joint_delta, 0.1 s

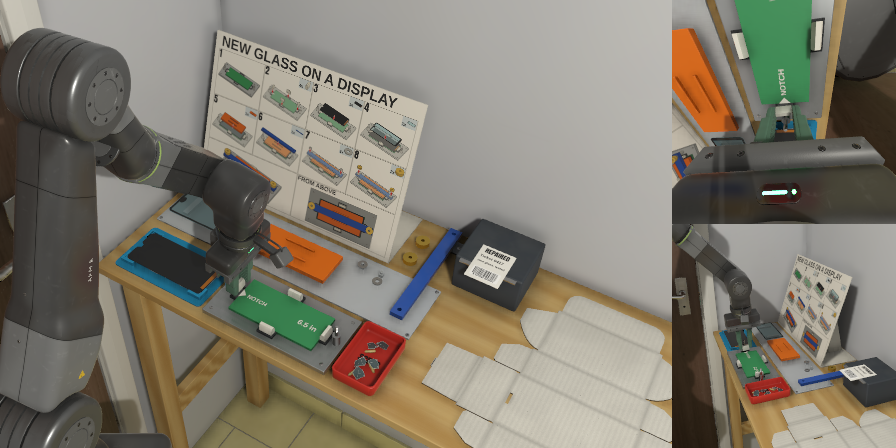R joints 26 32 103 11 41 -91, 417 -217 39, 13 7 -99, -83 55 -7, 23. Torso joints 441. Camera -493 -339 1051, 72 -3 -69, -2 -100 2

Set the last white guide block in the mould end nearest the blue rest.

R500505501501495499477
